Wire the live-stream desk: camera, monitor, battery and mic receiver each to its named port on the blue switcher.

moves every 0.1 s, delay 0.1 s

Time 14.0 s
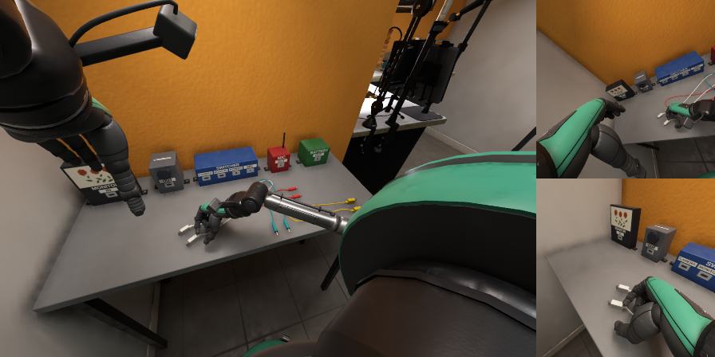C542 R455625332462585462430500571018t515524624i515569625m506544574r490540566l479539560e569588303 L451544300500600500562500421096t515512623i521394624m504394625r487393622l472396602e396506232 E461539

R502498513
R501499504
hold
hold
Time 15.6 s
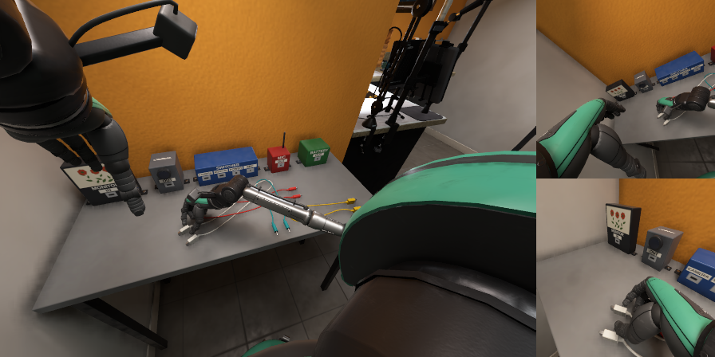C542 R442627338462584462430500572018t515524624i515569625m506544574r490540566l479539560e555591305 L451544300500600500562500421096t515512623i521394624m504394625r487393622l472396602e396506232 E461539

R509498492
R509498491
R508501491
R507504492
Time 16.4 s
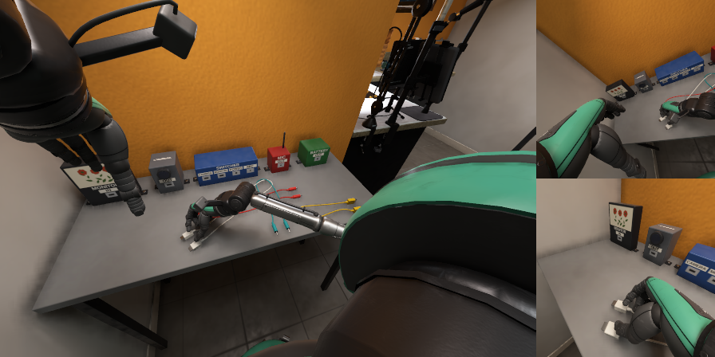C542 R446628333462584463430500572018t515524624i515569625m506544574r490540566l479539560e561591303 L451544300500600500562500421096t515512623i521394624m504394625r487393622l472396602e396506232 E461539

hold
R501500500i500501500
R502496501
R503491503t500499500
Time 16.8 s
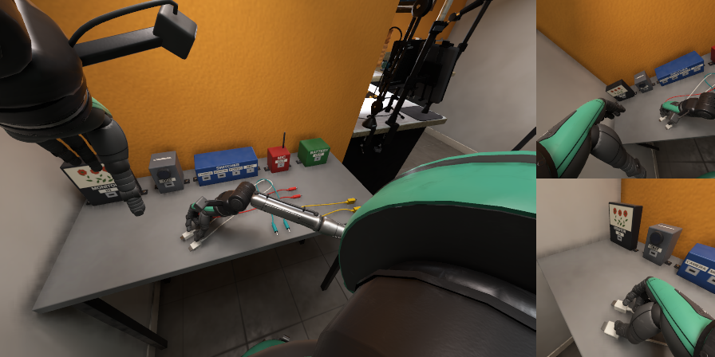C542 R446627333462585463430500572018t515524624i515570626m506544574r490540566l479539560e561591303 L451544300500600500562500421096t515512623i521394624m504394625r487393622l472396602e396506232 E461539

R503491511
R503494518
R504496522
R503497521
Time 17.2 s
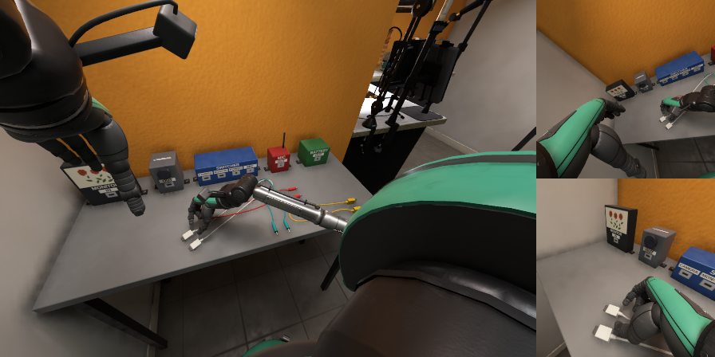C542 R448624340462584462430500572019t515523624i515570626m506544574r490540566l479539560e561589306 L451544300500600500562500421096t515512623i521394624m504394625r487393622l472396602e396506232 E461539

R502498514t500501500
hold
hold
hold
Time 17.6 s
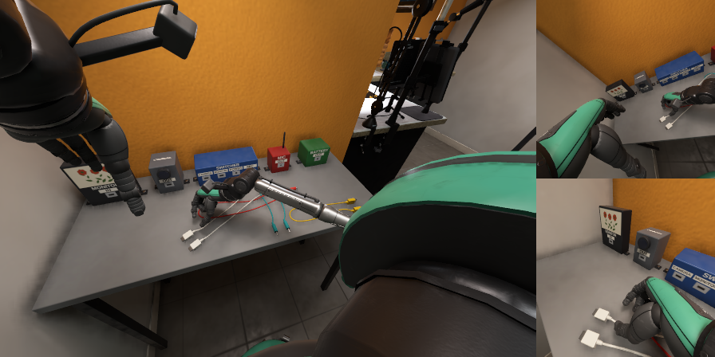C542 R448624343462584462430500572018t515524624i515570626m506544574r490540566l479539560e561588307 L451544300500600500562500421096t515512623i521394624m504394625r487393622l472396602e396506232 E461539

hold
R493502486500506499500i500499500
R487504475500511499500t500506499i500494499m500500499r500500499l500500499
R487508478500509500500t500501500i500498500m501500500r499500500l500499500
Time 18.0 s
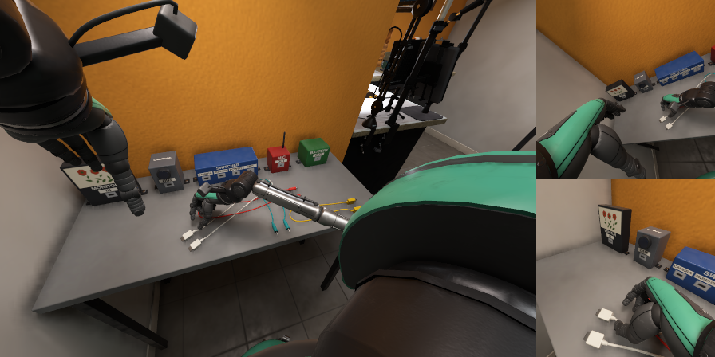C542 R446625338460585466436501577016t515525624i515569625m506544574r490540566l479539560e560591304 L451544300500600500562500421096t515512623i521394624m504394625r487393622l472396602e396506231 E461539

R492513488t500507499i500493499m500500499r500500499l500500499
R497515496t500498500i500501500m500500501r500500501l501500500
R499513499
R500507500l500500501
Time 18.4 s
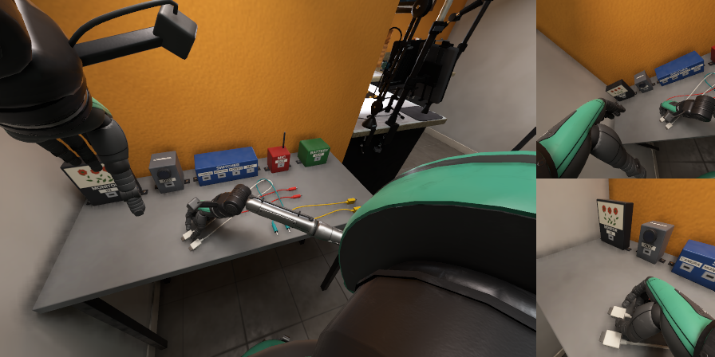C542 R443630336458585467439501579013t515527624i516567625m506543574r490540566l479539559e558594301 L451544300500600500562500421096t515512623i521394624m504394625r487393622l472396602e396506232 E461539

hold
Ri499501500
hold
hold
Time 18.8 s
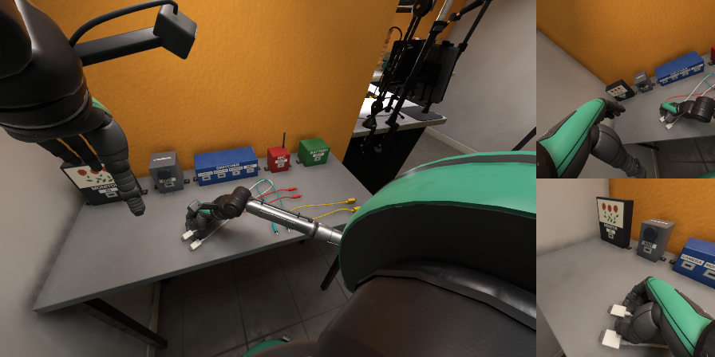C542 R444631336459585467439501579015t515525624i515568625m506544575r490540567l478539560e558594301 L451544300500600500562500421096t515512623i521394624m504394625r487393622l472396602e396506232 E461539

R500502500
R500503500
R500503500
Rt500503500i501497500m500500499r500500499l500500499
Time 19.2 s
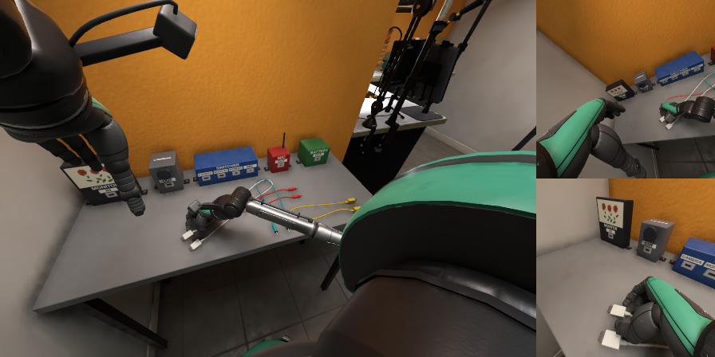C542 R443631336458585467439501579015t516525624i515568625m506544575r490540567l478539560e558594301 L451544300500600500562500421096t515512623i521394624m504394625r487393622l472396602e396506232 E461539

Rt500509498i501491498m500500497r500500497l501500497
Rt501515496i502486496
Rt500512497i501489497m500500497r500500497l501501497
Rm500500497r500500497l501500497
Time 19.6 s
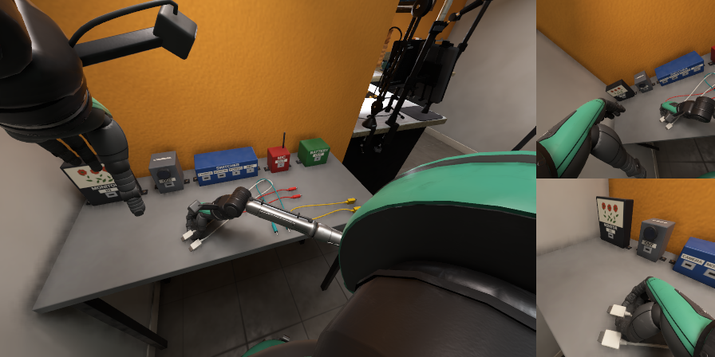C542 R443632336458585467439501579007t517530623i516562624m506544572r490540564l479539557e558594301 L451544300500600500562500421096t515512623i521394624m504394625r487393622l472396602e396506232 E461539

Rm500500497r500500497l500500498
Rt499510498i501491498m500500497r500500497l500500498
R500500499i501490497m500500497r500500497l500500498
R501493499t499511497m500500497l500501498
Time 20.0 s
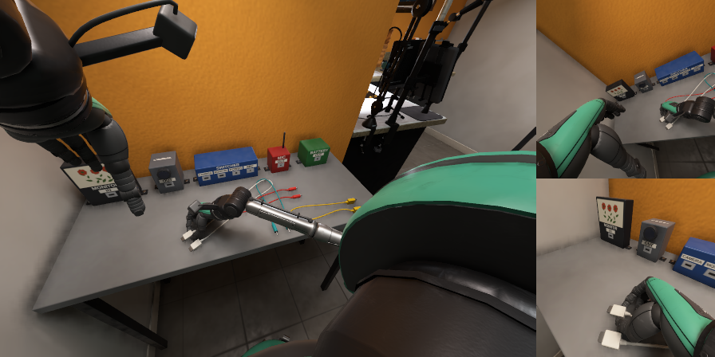C542 R443631336458585467439501579007t516531623i516562624m506544568r490540560l479540554e558594301 L451544300500600500562500421096t515512623i521394624m504394625r487393622l472396602e396506232 E461539

R500484500t500512497i502489497m500500497r500501497l500501498
R500478500t501507498i501493498m500500497l500501498
R500478500t501503499i501496499m500501498
R500487500i500496499r499502500l500501500
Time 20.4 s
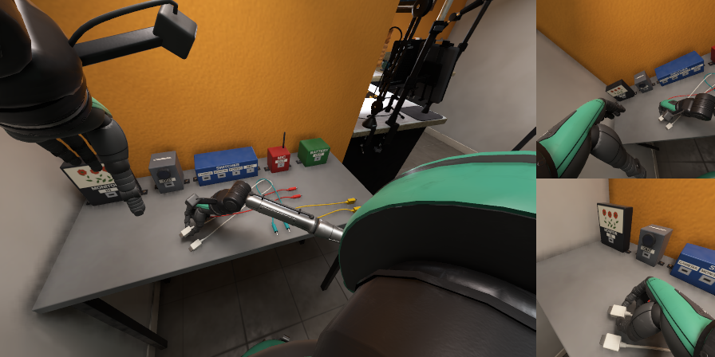C542 R444624336458585467439501579008t516530624i516562625m506544564r490541557l478541552e558593302 L451544300500600500562500421096t515512623i521394624m504394625r487393622l472396602e396506232 E461539

R500495500m500501500
Rm500500501
hold
R500500500500502500500t500506499i501494499
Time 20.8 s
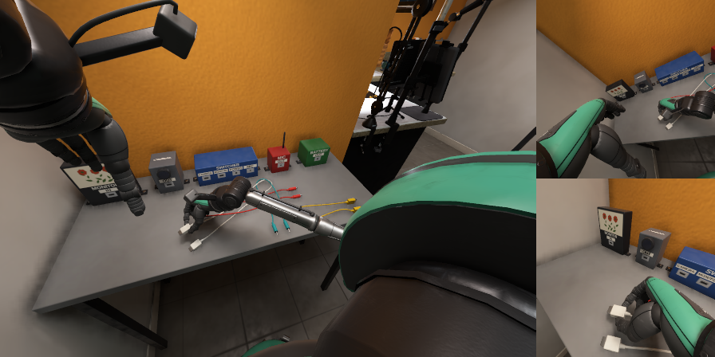C542 R444623336458585467439501579008t516530623i515563625m507544564r490542557l478542552e558592302 L451544300500600500562500421096t515512623i521394624m504394625r487393622l472396602e396506232 E461539

R503498503500508501500t501510498i502490497
R506496506500515502500t501511498m500500499r500500499
R507496508500518502500t501511497i502489496l500500499
R507496508501519502500t501513496i502488496m500501499r500501499
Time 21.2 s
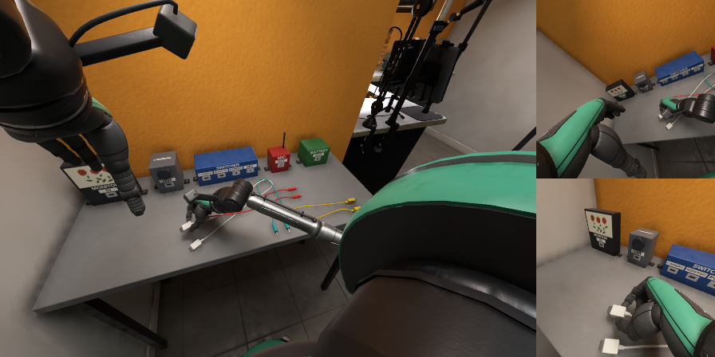C542 R445622338452584475454500589007t516531624i516562625m507544564r490542557l478542552e559595298 L451544300500600500562500421096t515512623i521394624m504394625r487393622l472396602e396506232 E461539

R506496508501519502500t501511497i501489497m500501499r500501499
R506496508500519502500t501514496i501486496
R506497509500519501500t501516495i502483494
R507497509501519501500t502519494i504481493
